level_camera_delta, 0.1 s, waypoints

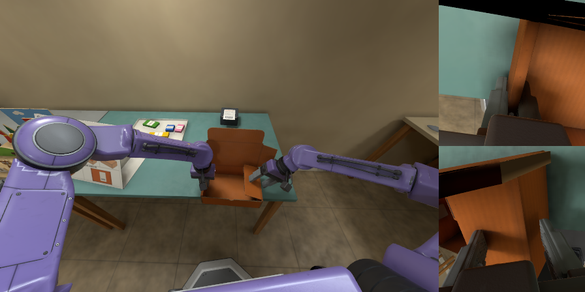R 166 553 320, -54 84 4, 84 54 -6, 65. L -66 597 336, 0 100 0, 100 0 -8, 14. Base. Camera 640, 0 72 69, 100 0 0

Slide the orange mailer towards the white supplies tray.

R494516501499500474499 L499502500500500500495 B500500500
